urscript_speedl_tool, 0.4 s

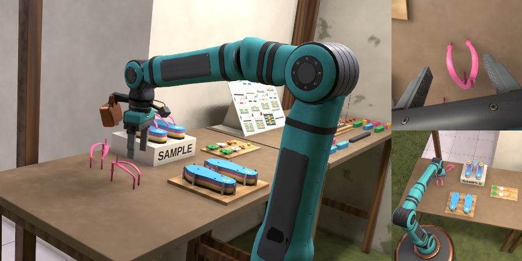R -127 413 1322, 1 100 0, -30 1 -95, 76. Camera 526, 3 25 97, 99 -11 0

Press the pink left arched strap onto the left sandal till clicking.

speedl(in_tool([-0.024, 0.011, 0.009, 0.00, 0.00, -0.04]), a=5)
rq_move(79)
